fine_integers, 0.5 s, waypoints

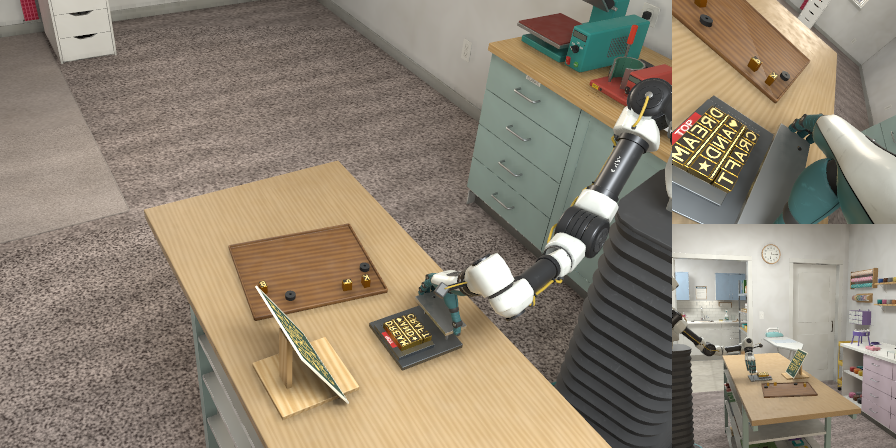R 547 -296 69, 3 -2 -100, -28 -96 1, 96, tips 15 -23 117, 21 116 118, 4 117 120, -12 116 116, -28 106 100. Base. Camera 1542 356 1204, -56 -56 -61, -73 68 4
54734,-29562,6932,30942,-4457,553,9600,1544,-2291,11728,2095,11606,11845,411,11656,11951,-1219,11649,11602,-2796,10645,10048,0,0,0

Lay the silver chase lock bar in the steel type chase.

55130,-30056,7222,30948,-4458,553,9600,1323,690,12423,2016,9579,12471,397,10480,12237,-1217,10834,11934,-2796,10649,10046,1,12,-2
